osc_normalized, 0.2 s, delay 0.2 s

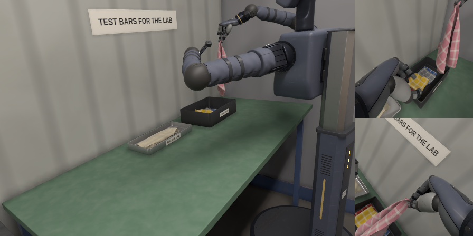R 551 -39 477, 30 25 -92, 70 59 39, 0, tips 14 39 126, 17 52 126, 7 45 62, -10 43 56, -22 42 51. L 471 194 303, -4 -60 -80, -96 25 -14, 16, tips 15 -25 125, 15 -68 126, 6 -43 74, -10 -41 66, -22 -39 60. Base. Camera -492 1146 530, 75 -58 -31, -63 -77 -9

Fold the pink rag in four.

[0.000, 0.000, 0.000, 0.000, 0.000, 0.000, 0.99, 0.000, 0.000, 0.000, 0.000, 0.000, 0.000, 0.000, 0.000, 0.000, 0.000, 0.000, 0.000, 0.000, 0.000, 0.000, 0.000, 0.000, 0.000, 0.000, 0.000, 0.000, 0.67, 0.000, 0.000, 0.000, 0.000, 0.000, 0.000, 0.000, 0.000, 0.000, 0.000, 0.000, 0.000, 0.000, 0.000, 0.000, 0.000, 0.000, 0.018]
